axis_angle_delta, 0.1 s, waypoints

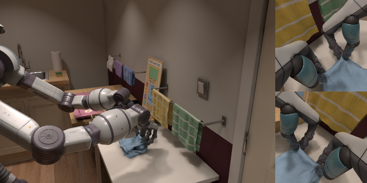R 887 -66 865, -15 14 -98, 84 54 -5, 0, tips 22 46 153, 29 64 155, 5 62 154. L 865 27 867, -6 -19 -98, -99 13 4, 0, tips 20 -44 154, 26 -65 155, 6 -64 154. Base. Camera 693 -1215 1543, 12 94 -31, 99 -13 -1

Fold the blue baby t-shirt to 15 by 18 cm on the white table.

right position: -0.4 -0.1 -1.4; thumb: 0.3 2.9 -1.1; index: 0.0 -2.3 -1.0; middle: 0.1 -0.9 -0.5
left position: -0.6 -0.1 -1.4; thumb: 0.4 -3.0 -1.2; index: 0.3 2.3 -1.0; middle: 0.1 0.9 -0.5
base: 0.0 0.0 0.0
